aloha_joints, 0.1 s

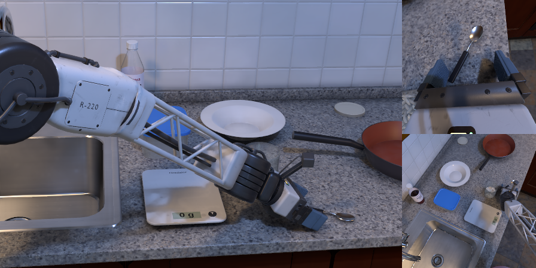R joints -38 -30 84 74 -92 26 -70, 695 423 922, 83 10 -54, 12 -99 0, 94. Camera 273 -687 1694, 14 88 -46, 99 -14 4
[-0.662, -0.518, 1.472, 1.283, -1.608, 0.446, -1.214, 1.00]

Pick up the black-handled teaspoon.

[-0.665, -0.519, 1.467, 1.288, -1.600, 0.456, -1.215, 0.57]
